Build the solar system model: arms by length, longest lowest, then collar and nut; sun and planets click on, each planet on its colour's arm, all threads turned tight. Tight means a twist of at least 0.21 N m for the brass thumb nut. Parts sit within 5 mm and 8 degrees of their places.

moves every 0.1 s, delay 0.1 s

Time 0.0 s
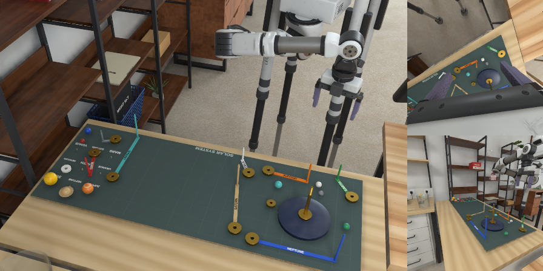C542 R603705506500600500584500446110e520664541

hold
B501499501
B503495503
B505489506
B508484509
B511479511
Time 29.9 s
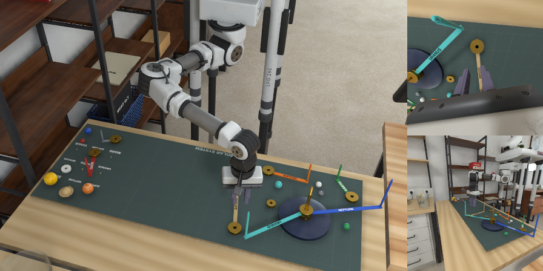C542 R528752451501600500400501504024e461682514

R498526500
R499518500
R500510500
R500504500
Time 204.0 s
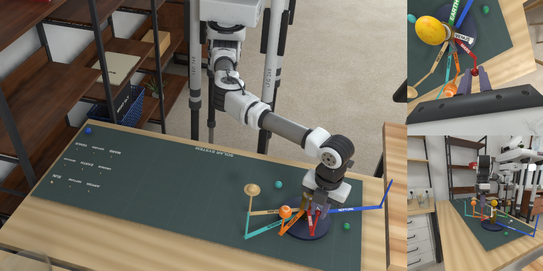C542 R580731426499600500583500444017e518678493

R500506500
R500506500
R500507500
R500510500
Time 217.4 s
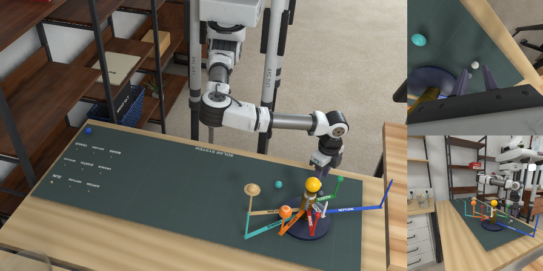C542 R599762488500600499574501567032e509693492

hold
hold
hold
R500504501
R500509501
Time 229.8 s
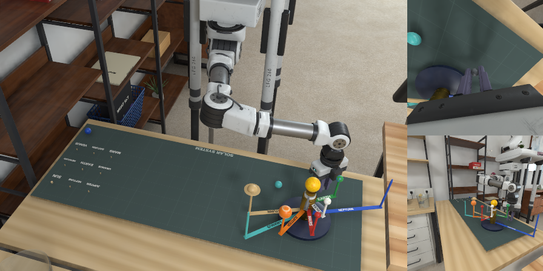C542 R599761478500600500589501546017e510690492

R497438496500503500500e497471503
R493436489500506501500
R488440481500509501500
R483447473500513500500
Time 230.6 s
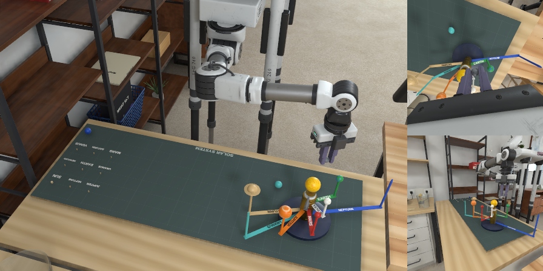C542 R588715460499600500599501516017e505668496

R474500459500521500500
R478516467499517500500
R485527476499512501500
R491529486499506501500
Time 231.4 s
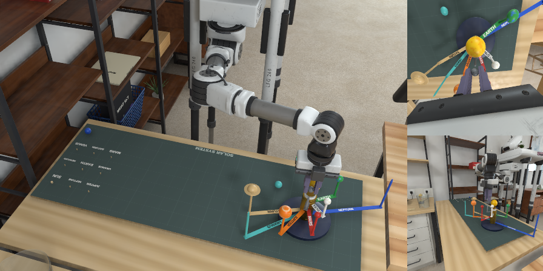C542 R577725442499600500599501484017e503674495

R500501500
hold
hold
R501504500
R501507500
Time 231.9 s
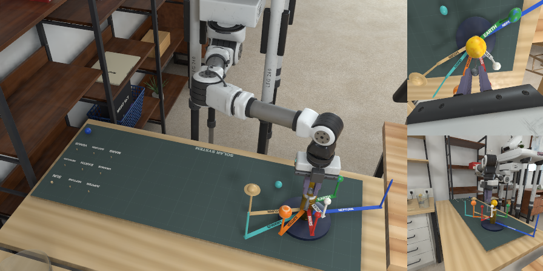C542 R576726442499600500599501485017e503675495

R501508500
R500507500
R500507500
R500507500
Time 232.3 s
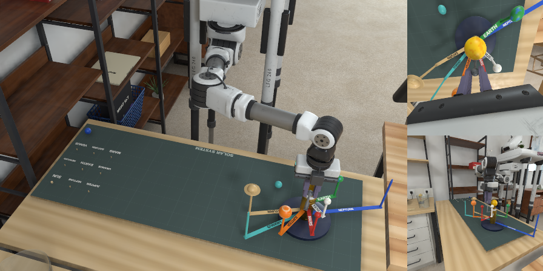C542 R577730442499600500599501485017e503677495

R500506500
R500505500
R500506500
R500506500
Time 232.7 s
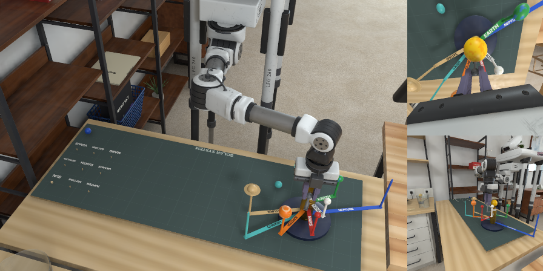C542 R577732442499600500599501485017e503678494

R500507500
R500509500
R500511500
R500514500
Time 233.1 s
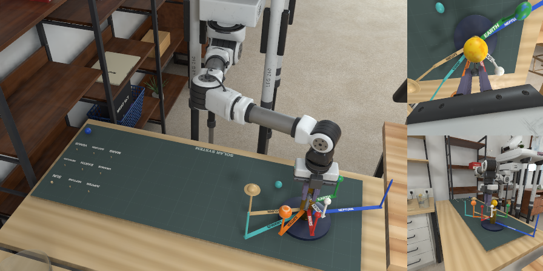C542 R577732442499600499599501485017e502678494

R500515500
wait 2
R500512500
R500508500
R500505500
R500501500
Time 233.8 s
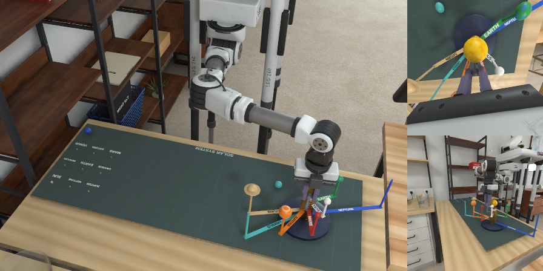C542 R577732442499600499599501485017e503678495

R500500500
R500499500
R500498500
hold
hold
R500498500500500500512
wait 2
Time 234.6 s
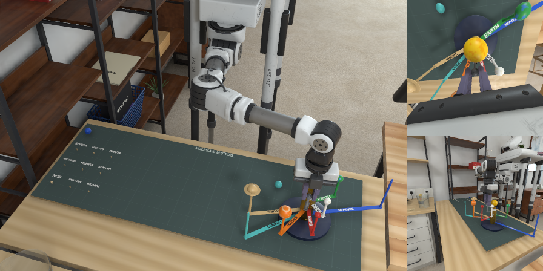C542 R577732442499600500599501485017e503678495

hold
hold
hold
R500500500
R500497500
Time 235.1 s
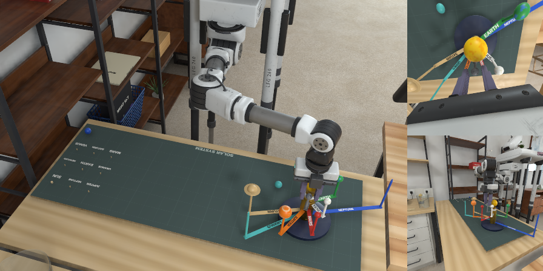C542 R577732442499600500599501485029e503677495

R500490500
R500481500
R499472503500500500509
R498464507
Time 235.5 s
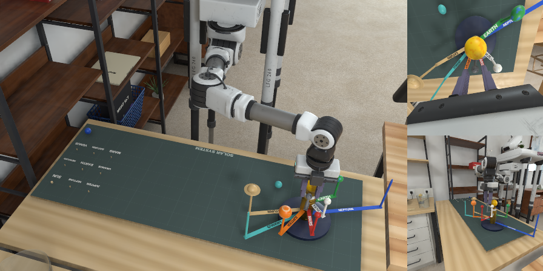C542 R577728442499600500599501485029e503675495

R496466516500499500500
R493478528500498500500
R489498541500497500500
R487517550500497500500
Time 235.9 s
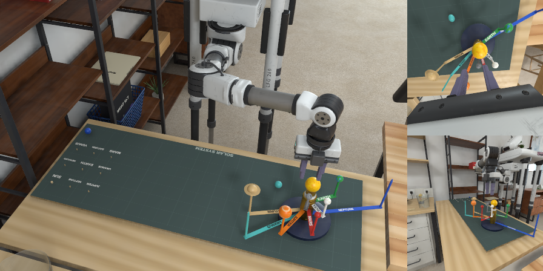C542 R575715449499600500599501486038e499669497

R486534554500497500500
R487545552501497500500
R488552547501497500500
R490557541501497500500
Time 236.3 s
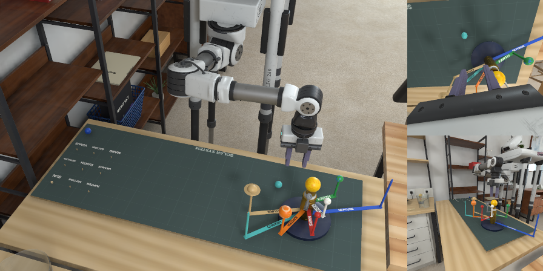C542 R569727470499600499600501491038e484672502

R492558533
R494555525501498499500
R497546516
R498535509
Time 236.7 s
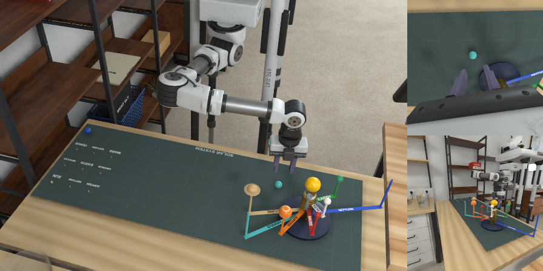C542 R565752485500600500600500495038e476685503

R499524504
R500514501
R500506500
R500502500
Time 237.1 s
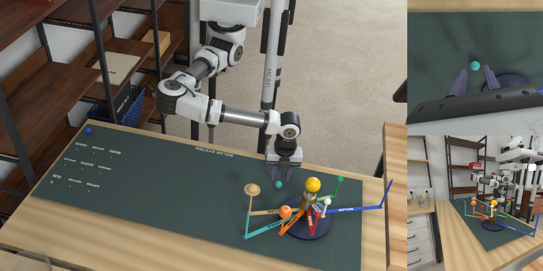C542 R565761487500600500600500495038e476688503

hold
hold
R500504500
R500509500
R500512500
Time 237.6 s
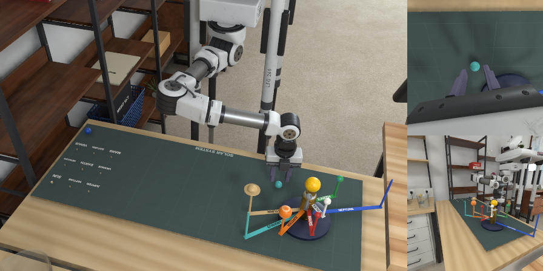C542 R565762487500600500600500495038e476689503

R500513500
R500512500
R500511500
R500508500
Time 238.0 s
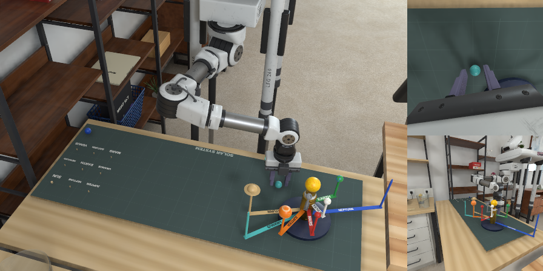C542 R565768487500600500600500495038e477692503

R500505500
hold
hold
R500500500500500501462
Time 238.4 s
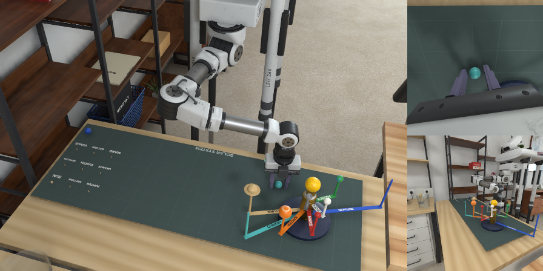C542 R565770487500600500600500495038e477692502

hold
hold
hold
hold
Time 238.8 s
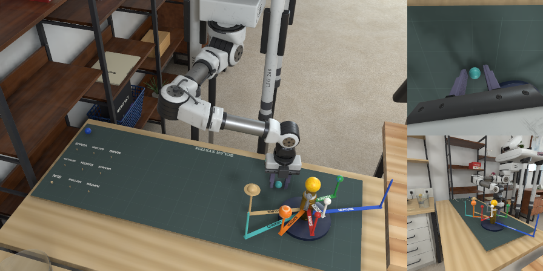C542 R565770487499600500600501495031e477692502

hold
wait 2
R500497500
R500493500
R499485499
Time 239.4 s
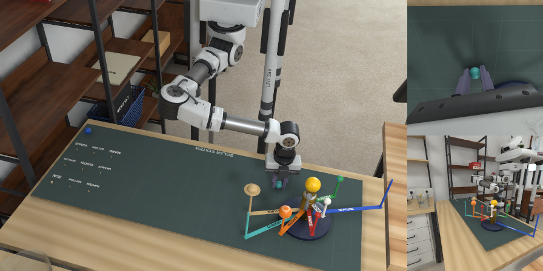C542 R565769487499600500600501495023e477692502

R499477499
R498464496500502500500e496485503
R495453492500505500500
R490445483500509500500
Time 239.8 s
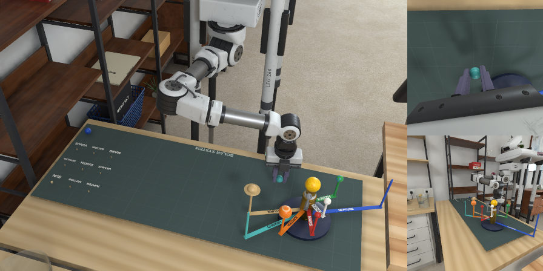C542 R565760486499600500600501494023e476687503

R486443475500513500500
R482447468500517500500
R479453463500520500500
R476461458500522500500
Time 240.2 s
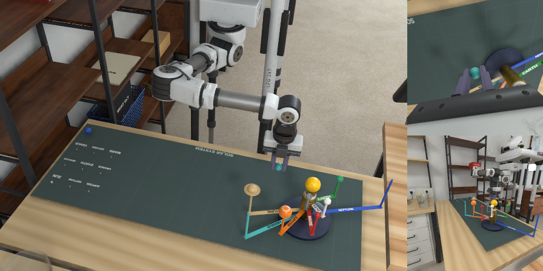C542 R558734474500600500596500472023e473674507

R475468455500523500500
R474475453500525500500
R473480451499526500500
R472487450499526501500
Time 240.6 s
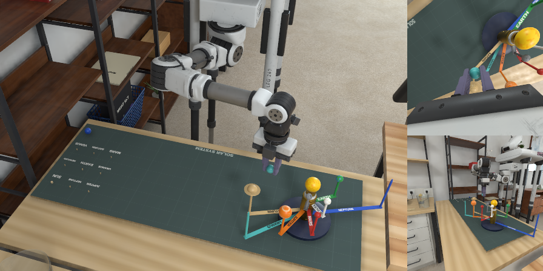C542 R549723458500600501584500445023e473670508

R472494450499526501500
R475502454499524501500
R478510461499520500500
R485516472499514500500
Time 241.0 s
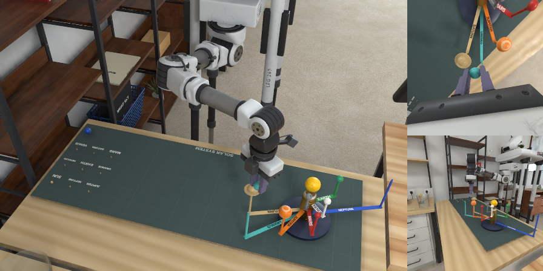C542 R537720435499600501555501416023e480670504

R490518483500509500500
R496515492
R499510497
R500505500499500500500
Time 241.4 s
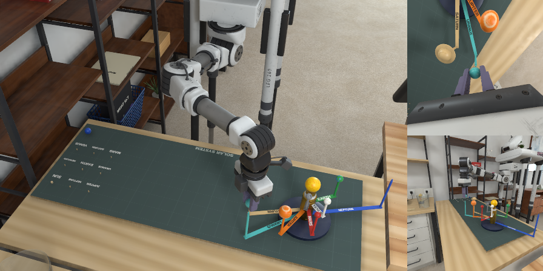C542 R533725429500600501545501411023e481673503

hold
R500500500
hold
hold
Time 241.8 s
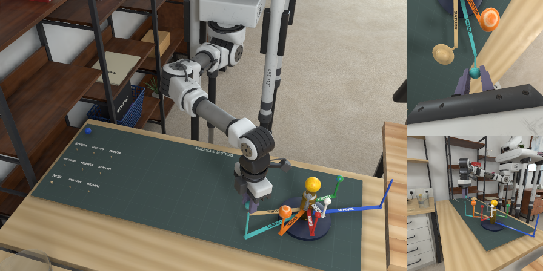C542 R533727429500600500545500411023e481673503

R500503500
R500506500
R500508500
R500508500
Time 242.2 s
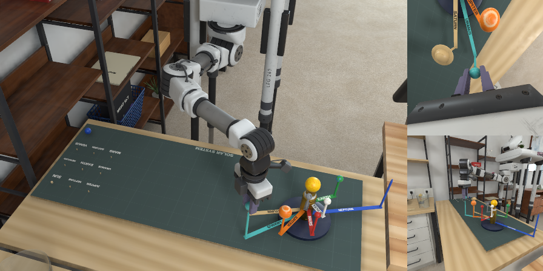C542 R533728429500600500545500411023e481674503

R500507500500501501500
R500506500
R500506500
R500506500
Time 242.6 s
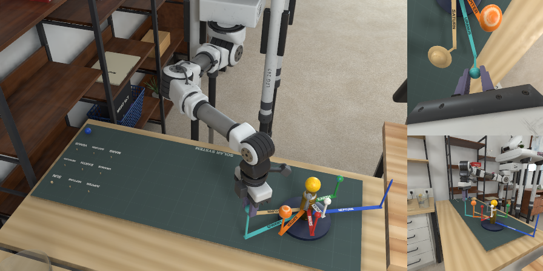C542 R534731429499600500544500410023e481675502

R500506500
R500507500
R501507500
R501509501
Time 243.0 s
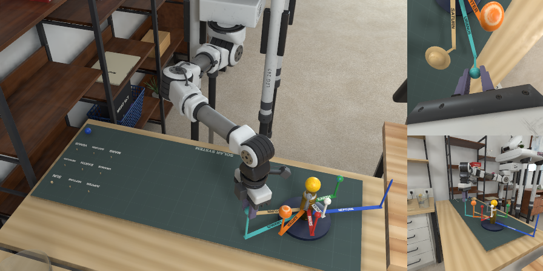C542 R533733429499600500544500410023e480676502

R503511501
R504513502
R505514502
R506514503502499499500
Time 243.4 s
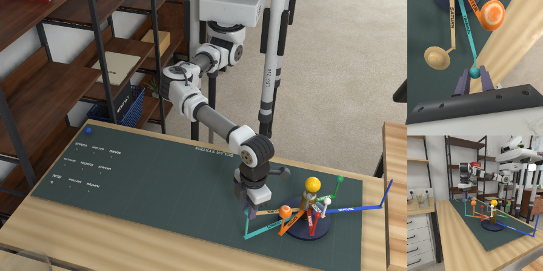C542 R533733429498600499544500410023e480676502

hold
hold
R504510502
R503506501
R502503501
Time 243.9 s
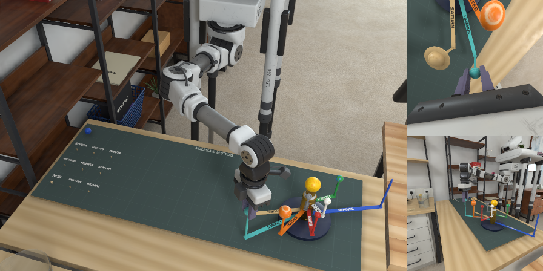C542 R533733429498600499545500410023e480676502

R502500500
R502499500
R502498500
hold
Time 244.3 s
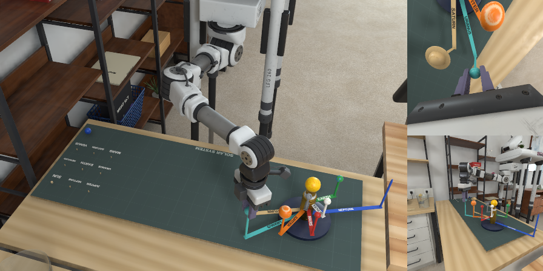C542 R533733429499600501545501411023e481676502

hold
R501498500499500500513
hold
hold
hold
